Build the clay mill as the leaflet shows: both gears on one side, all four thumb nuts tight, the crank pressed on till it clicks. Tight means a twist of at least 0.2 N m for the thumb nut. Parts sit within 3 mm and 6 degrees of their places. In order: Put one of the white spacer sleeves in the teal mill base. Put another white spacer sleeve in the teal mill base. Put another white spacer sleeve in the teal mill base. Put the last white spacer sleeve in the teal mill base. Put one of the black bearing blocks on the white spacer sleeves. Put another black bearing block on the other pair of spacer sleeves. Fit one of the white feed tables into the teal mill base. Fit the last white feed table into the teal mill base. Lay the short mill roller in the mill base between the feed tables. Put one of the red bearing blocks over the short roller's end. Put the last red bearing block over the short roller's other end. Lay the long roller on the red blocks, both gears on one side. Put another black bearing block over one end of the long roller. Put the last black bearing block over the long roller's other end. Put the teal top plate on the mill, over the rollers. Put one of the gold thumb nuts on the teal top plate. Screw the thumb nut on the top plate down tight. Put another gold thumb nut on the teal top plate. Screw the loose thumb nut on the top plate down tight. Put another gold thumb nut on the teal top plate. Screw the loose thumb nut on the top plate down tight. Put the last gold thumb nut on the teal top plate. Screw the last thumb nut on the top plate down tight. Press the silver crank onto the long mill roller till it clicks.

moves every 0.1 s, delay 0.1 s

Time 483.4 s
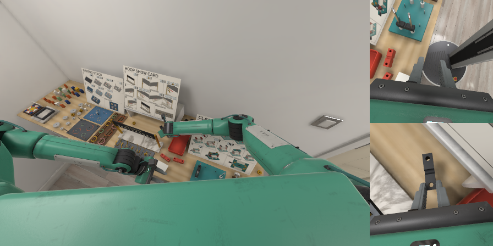C554 R460693366471586541582500558019e560612324 L470663283561578486476501403030e355578291

R527481471499498500500
R531482467499493500500
R532474469500486500500e544479505
R532464471500478500500e547464510
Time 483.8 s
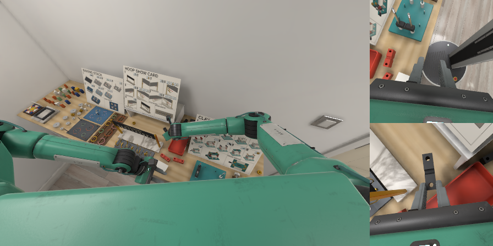C554 R473684354465586536573500569019e577607325 L470663283561578486476501403030e355578291

R532456473500472500500e547453511
R533454473500468500500e546447508
R535455471499467500500e543442505
R539463467499466500500e541442500
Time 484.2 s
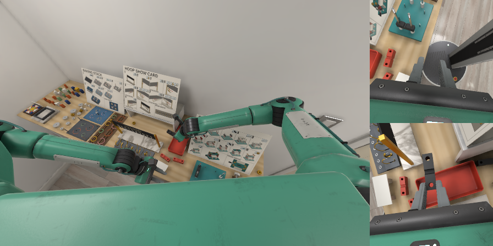C554 R485667344454586520541500591019e597586328 L470663283561578486476501403030e354578291

R544471464500465500500e539443495
R548481462500466500500
R550490461499467500500
R552496460499468500500
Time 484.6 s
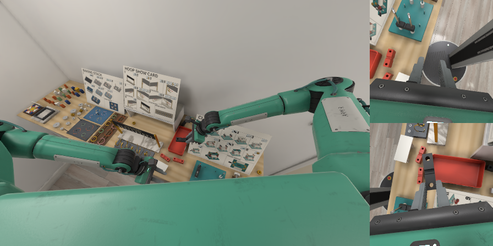C554 R507659327450587494487500599019e613566324 L470663283561578486476501403030e354578291

R553499460500468500500
R553503460500467500500e537502469
R552506460499467500500
R552513460499467500500e530510470
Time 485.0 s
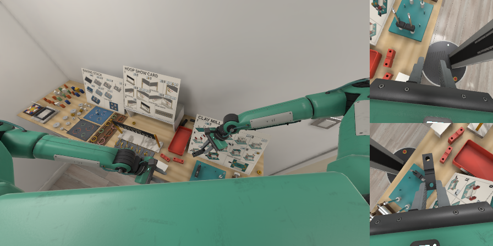C554 R529660310458586472444500583019e628564312 L470663283561578486476501403030e354578291

R551519462500467500500e523516472
R549525465500468500500
R546529468500470500500e513518480
R538526474500475500500e508515486
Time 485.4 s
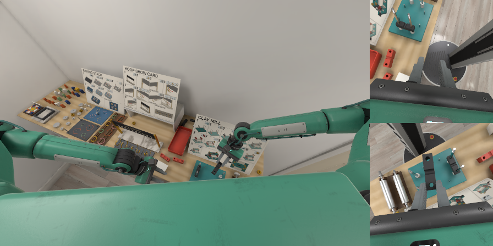C554 R546669298472586458416499554019e637570301 L470663283561578486476501403030e354578291

R528520480500481499500e503509494
R515510490500489499500e500504499
R505503496e498503501
hold
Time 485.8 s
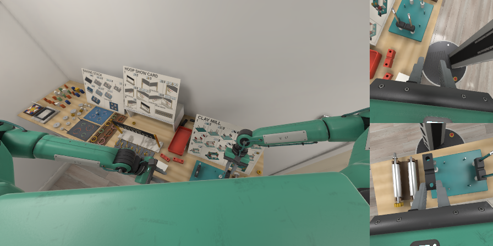C554 R554675293481586454407500538019e638573299 L470663283561578486476501403030e354578291

hold
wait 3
R499500499
hold
hold
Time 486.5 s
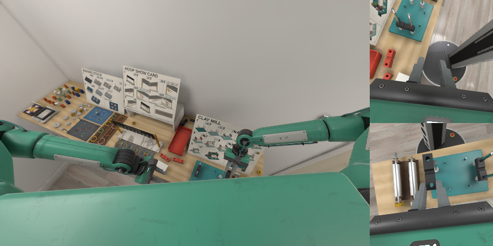C554 R554675293481586454408500538019e638573299 L470663283560578486476501403030e354578291

hold
R493503500500499500500
R488508502499497501500
R490509502
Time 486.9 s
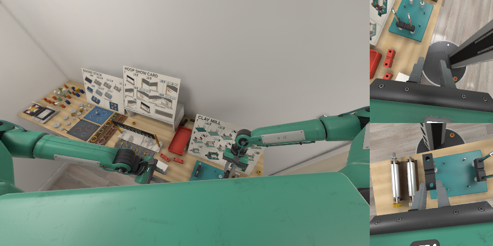C554 R551677293481586453407500536019e635575302 L470663283560578486476501403030e354578291

R496507501
R499506499
R501505498
R501503499
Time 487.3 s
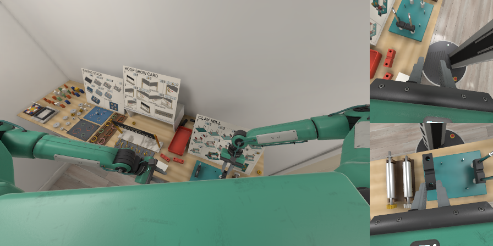C554 R551680294481586452407499536019e634576303 L470663283560578486476501403030e354578291

hold
hold
R499499499
hold
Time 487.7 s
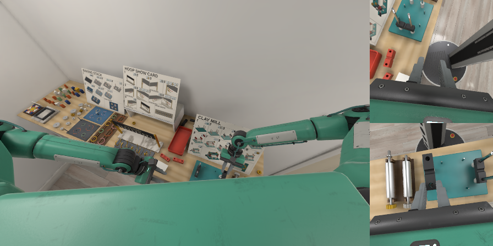C554 R551680294481586452407499536019e634577303 L470663283561578486476501403030e354578291

hold
R500511499
R500523499
R500530499
R500530499e487516508
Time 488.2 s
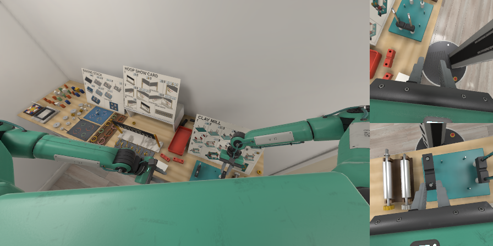C554 R551687294481586452407500536019e631581305 L470663283560578486476501403030e354578291

R500529499
R500526499
R500520499
R500512499
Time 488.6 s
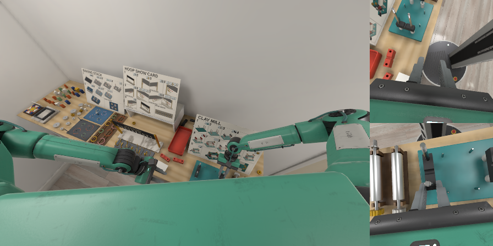C554 R551700293481586452407499536019e627588307 L470663283561578486476501403030e354578291

R500505499
R500502499501500500514
R500502499501500500513
hold
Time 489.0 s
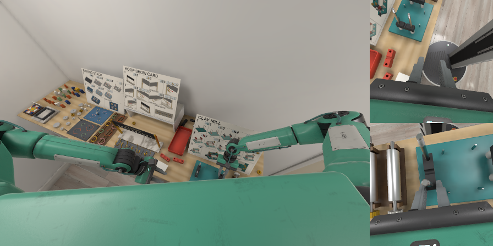C554 R551701294481586453407499536033e626589307 L470663283561578486476501403030e354578291

R500499499
R500496499
R500483499
R500468499
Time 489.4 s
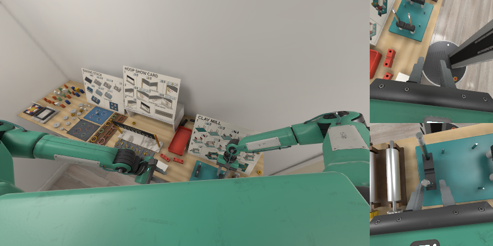C554 R551700294481586453407499536032e627587306 L470663283561578486476501403030e354578291

R500457499
R500451499500501499500e514473494
R501449504500504498500e516470492
R504449512502510497540e518470486
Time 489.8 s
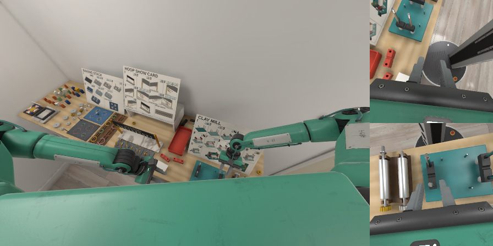C554 R551679295481587454408500538032e634576303 L470663283561578486476501403030e354578291

R508450523504518495540e522471478
R511451533505525494533e522472474
R513452538506528493500e520473474
R514452539507529492500e517476475
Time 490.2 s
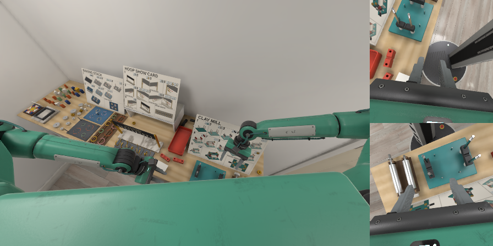C554 R555659308476592468425503566074e643564292 L470663283561578486476501403030e354578291

R514452540507530491500e513479479
R515453541507530491500e510483484
R517459545506531491500e503486492
R519466549505532490500e499488501
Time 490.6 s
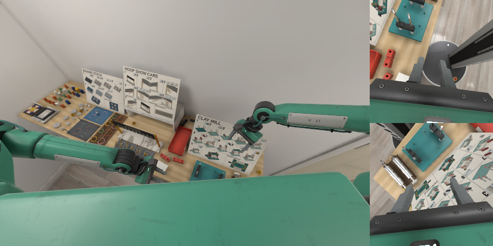C554 R561641323478596486456503590074e648556284 L470663283561578486476501403030e354578291

R522476554504532489500e494487512
R524485557502531489500
R524493558501530489500
R524501555501528489500
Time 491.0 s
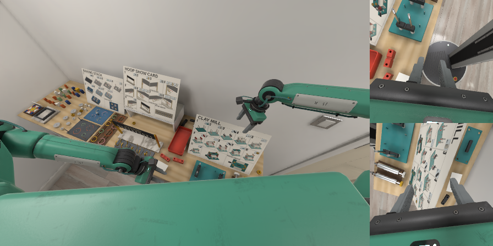C554 R571633347489599498501502600074e644552291 L470664283561578486476501403030e354579291

R522514543501522491500
R520528529500514494500e487505520
R516539514500507497500e490510515
R513543505501502499500e495514508
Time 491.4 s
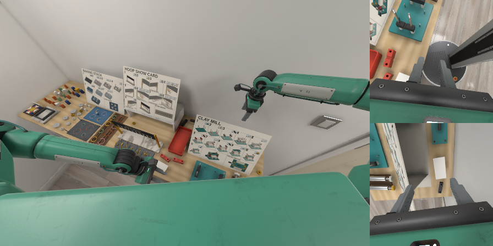C554 R580641363500600499530501595074e639554299 L470663283560578486476501403030e354578291

R512545501e495516506
R512545501e493517509
R511544501
R511544501
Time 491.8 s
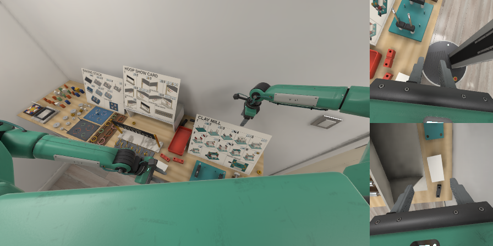C554 R585660365500600499530501595074e637561302 L470663283560578486476501403030e354578291

R511543502
R511542502
R510537501
R508530500
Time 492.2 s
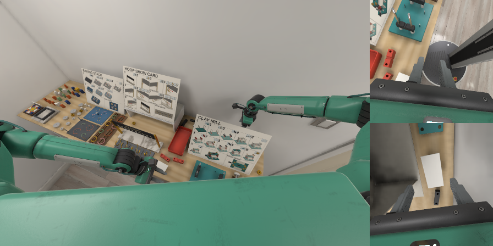C554 R590680366500600499530501595074e634569305 L470663283560578486476501403030e354578291

R504516500
R501505499
hold
hold
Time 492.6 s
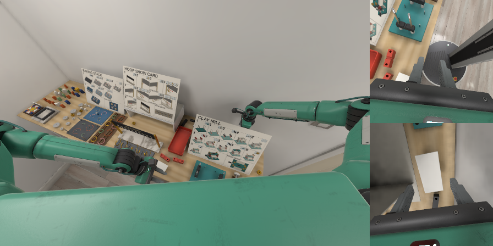C554 R591685366500600500530500595074e633571305 L470663283560578486476501403030e354578291

hold
hold
R499498499
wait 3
R500511499e494504506
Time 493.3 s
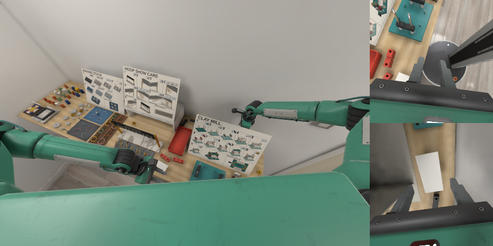C554 R591685366500600500530500595074e633571305 L470663283560578486476501403030e354578291

R500523498500499500500e490510509
R500529498
R500528498501499500500
R500525499
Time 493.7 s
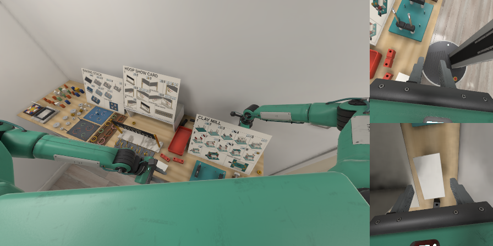C554 R592696365500600500529500596074e629576308 L470663283560578486476501403030e354578291

R499521499
R499513499
R499506499
hold
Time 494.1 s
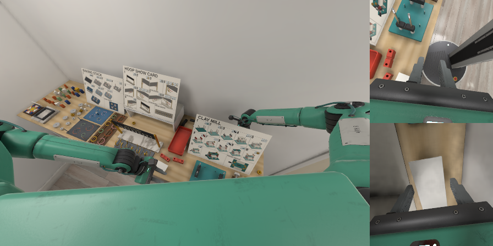C554 R591702365500600500529500596074e627580309 L470663283560578486476501403030e354578291

hold
R500498499500500500460
R500499499500500500460
R500499499500500500460
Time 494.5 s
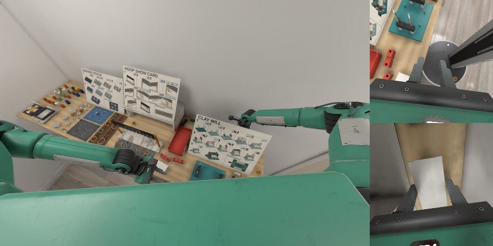C554 R591702366500600500528500596055e627581309 L470663283560578486476501403030e354578291

R500499499500500500490
R500499499500500500490
R500499499500500500490
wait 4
R499484498
R499468497500500499500
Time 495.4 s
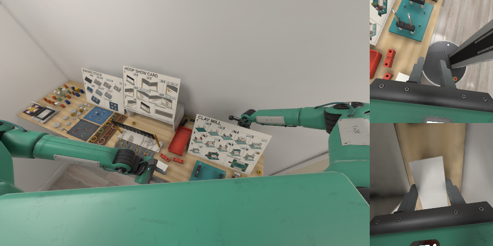C554 R592698365500600500529500596055e628579309 L470663283560578486476501403030e354578291

R500457497
R501455495e513475492
R503454494
R505454492
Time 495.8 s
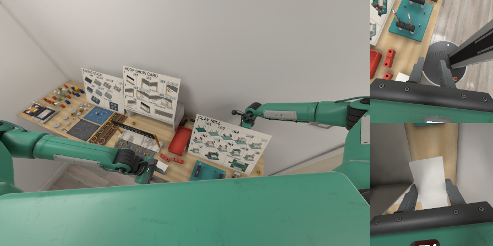C554 R593680364501600500529499596055e635569304 L470663283561578486476501403030e354578291

R506455490
R507455490
R507455490
R507455490
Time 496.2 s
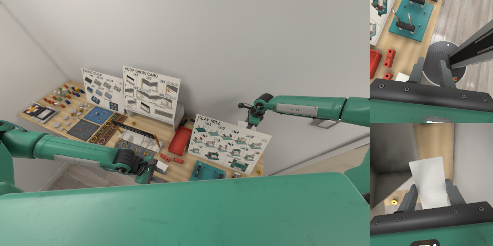C554 R595663361501600500529499596055e642561294 L470663283560578486476501403030e354578291

R505455491e511484483
R503454493e508485484
R501451496e506486488
R499448497e505487489
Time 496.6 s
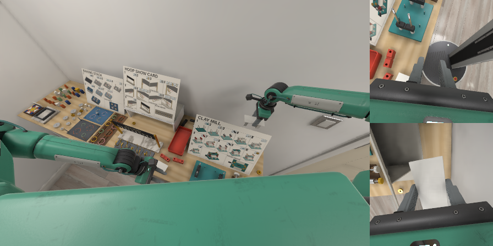C554 R597644358501600500529499596055e647555286 L470663283560578486476501403030e354578291

R493444493e505488489
R486445486e504488490
R474457475
R463472465
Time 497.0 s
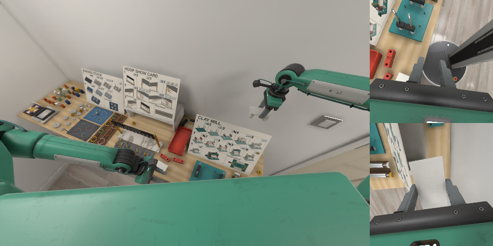C554 R591622353500600501529499596055e649550281 L470663283560578486476501403030e354578291

R457487458
R455498457
R455510457
R457520459e490501520
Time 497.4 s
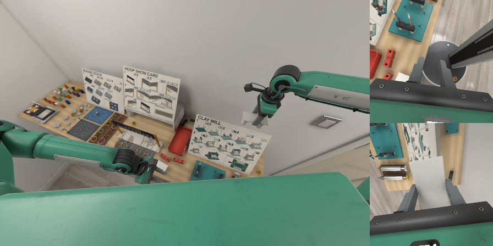C554 R574621336501600501529499596055e648550283 L470663283560578486476501403030e354578291

R462532463e487504525
R467540468e485508528
R471547472
R475549475
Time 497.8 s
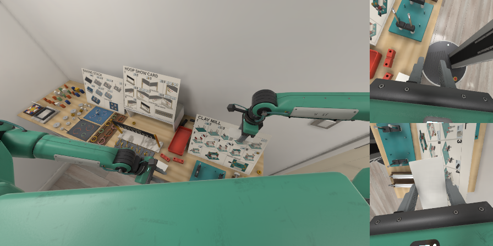C554 R559637322501600500529499596055e643553294 L470663283560578486476501403030e354578291

R476550476
R477548477500500500500
R481540480e479523525
R486529485
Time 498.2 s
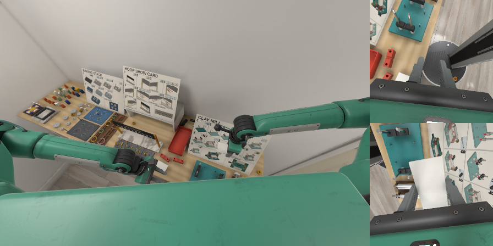C554 R549659312501600500529500596055e634564305 L470663283560578486476501403030e354578291

R493515492
R498504496
hold
hold
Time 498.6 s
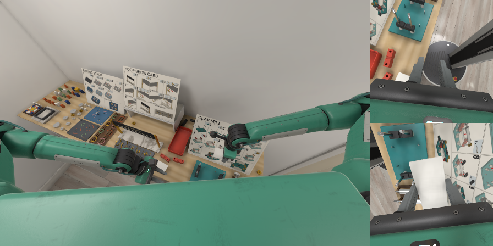C554 R548662311500600500529500596055e632567308 L470663283561578486476501403030e354578291

B499499500
B494495500
B485486500
R501499497 B474476501
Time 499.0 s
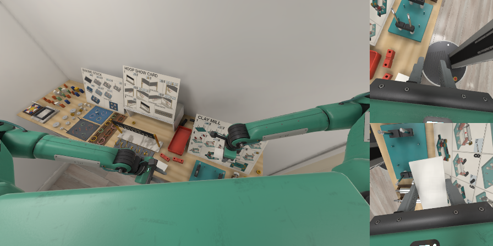C555 R549662310501600500529500596055e634567306 L470664282561578485476501403030e356578289

B464468501
B458463501
B455460500
B456461501
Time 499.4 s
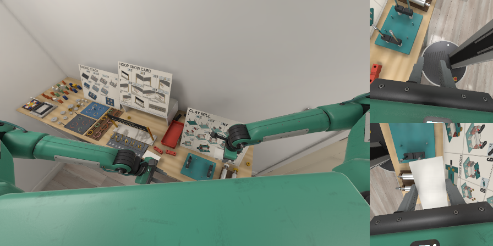C554 R548661311500600500529499596055e629567310 L470663283560578486476501403030e351579294

B460465501
B467470501
B476478500
B487489500
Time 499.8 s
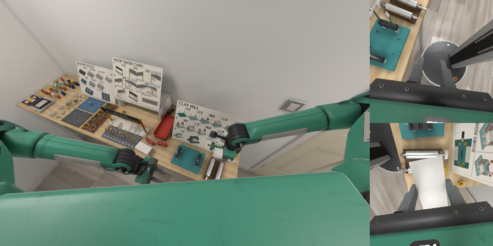C554 R547662312500600500529500596055e629567310 L469663284560579486476501403030e352578293

hold
hold
hold
hold
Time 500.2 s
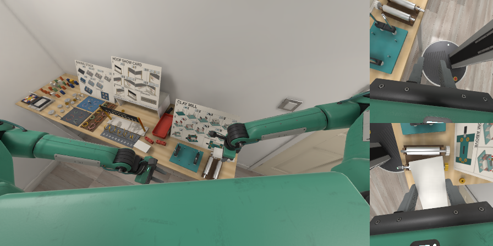C554 R548662311501600500529500596055e632567307 L470664283561578486476501403030e355578291

hold
hold
hold
hold
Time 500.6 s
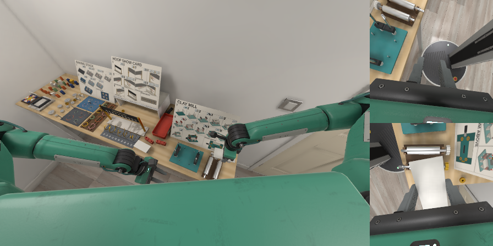C554 R548662311500600500529500596055e631567308 L470663283560578486476501403030e354578292

hold
hold
L491504509502501503540e499498498
L482508521503502507540e498493499
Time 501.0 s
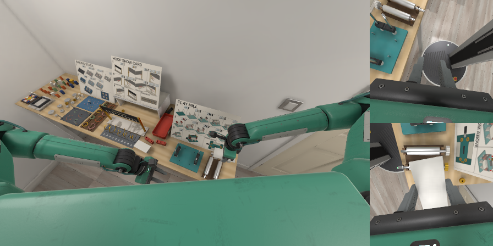C554 R548662311501600500529500596055e632567308 L468664285559579486475501403030e354578291

L472513533504503511540e498491500
L466515541505504513523e499490502
L463517544505505514500e502490506
L463517544505505515500e505488511
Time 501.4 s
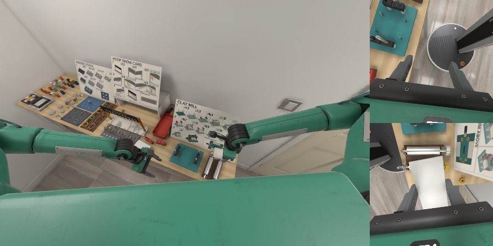C554 R548662311501600500529500596055e632567308 L453671304541590489468502405074e353574291

L463516544505505515500e508490513
L462516545505504515500e508491513
L463516544506504514500e510493514
L463516544506505514500e509500511
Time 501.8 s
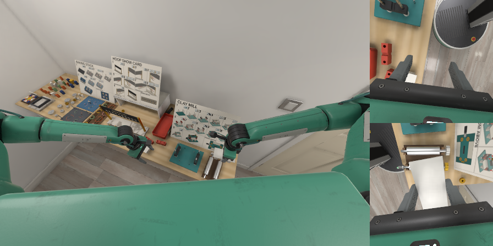C554 R548662311501600500529500596055e632567308 L439678320523597493463502407074e356570296

L463515544506505515500e509507509
L464514542505504514500
L471511534504503511500
L480508524503502508500
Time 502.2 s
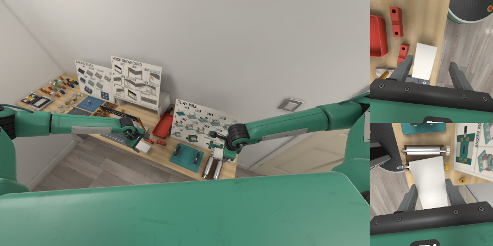C554 R548661311501600500529500596055e632567307 L423684339503600498456500410074e360572300

L489504513503501505500
L497500504502501502500
hold
L500499498
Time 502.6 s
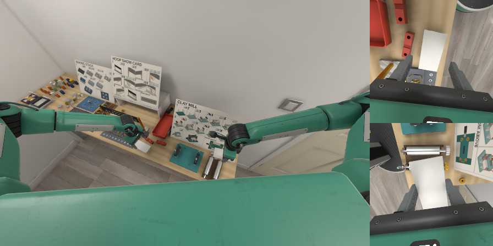C554 R548661311500600500529500596055e632567307 L422685341500600500455500411074e361572301

hold
hold
L500511499
L499522499500501500500
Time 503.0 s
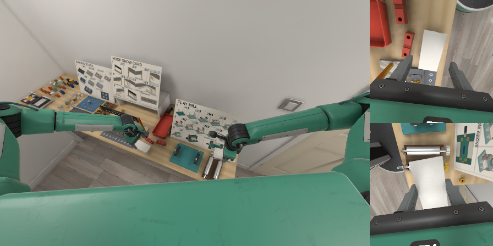C554 R548661311501600500529500596055e632567307 L421686341500600500455500411074e361573301

L498528499
L498527500500501500500
L499524499500501500500
L500519499
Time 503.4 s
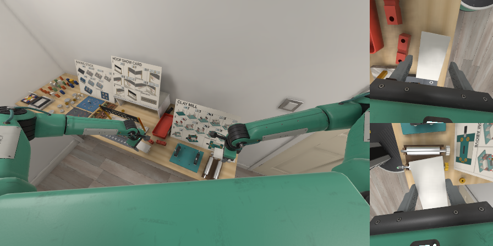C554 R548661311501600500529500596055e632567307 L421699341500600500454500411074e365580303

L500512499
L500506499
L500501499
hold
